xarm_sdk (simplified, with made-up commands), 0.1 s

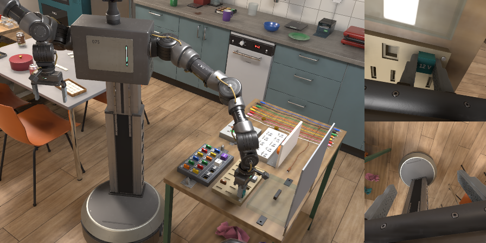R 379 -200 355, 0 0 -100, 0 -100 0, 110. L 474 656 17, 0 0 -100, 87 -50 0, 27. Base. Camera 1693 430 1169, -83 -4 -55, -9 99 6
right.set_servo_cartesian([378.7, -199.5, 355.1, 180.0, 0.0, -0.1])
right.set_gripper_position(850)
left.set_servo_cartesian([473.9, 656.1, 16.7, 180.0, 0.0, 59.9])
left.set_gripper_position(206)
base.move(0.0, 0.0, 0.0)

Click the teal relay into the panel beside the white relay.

right.set_servo_cartesian([378.5, -199.4, 355.2, 180.0, 0.0, -0.1])
left.set_servo_cartesian([467.0, 649.5, 49.4, 179.9, 0.0, 60.0])
left.set_gripper_position(0)
